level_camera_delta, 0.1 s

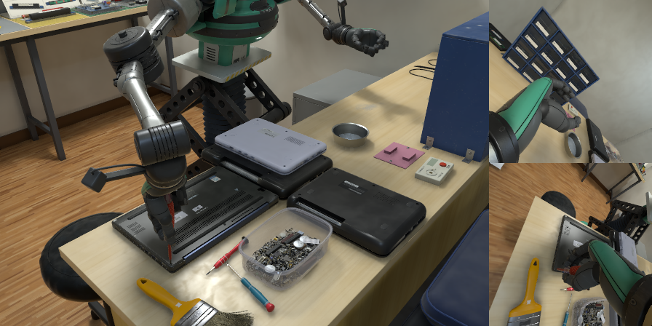R -144 498 596, 17 98 -14, -42 20 88, 10, tips 16 32 124, 24 58 125, 7 56 125, -10 44 56, -22 42 50. L 365 377 1314, -19 2 -98, -98 3 20, 42, tips 15 -18 124, 23 -75 126, 6 -75 125, -10 -40 66, -21 -39 60. Base. Camera 584, -1 51 86, 100 2 0

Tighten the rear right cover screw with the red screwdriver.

R500502499500527500491t501518495i498490497m500495498r500500500l500500500 L500500499500500500501t500500500i500500500m500500500r500500500l500500500 B500500500
